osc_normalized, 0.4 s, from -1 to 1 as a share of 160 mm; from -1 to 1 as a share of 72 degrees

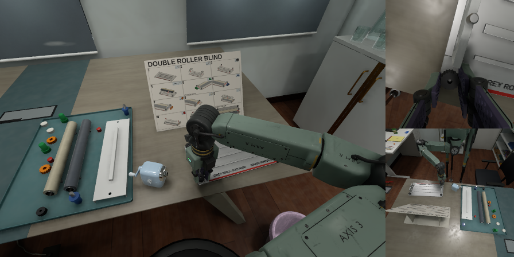R 573 -15 788, 0 0 -100, 55 -83 0, 23. Base. Head 2 45. Camera 238 3 1344, 71 2 -70, 3 -100 0

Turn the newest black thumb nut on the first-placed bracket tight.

[0.002, 0.000, 0.000, 0.002, -0.004, -0.594, 0.75, 0.000, 0.000, 0.000, 0.000, 0.000]
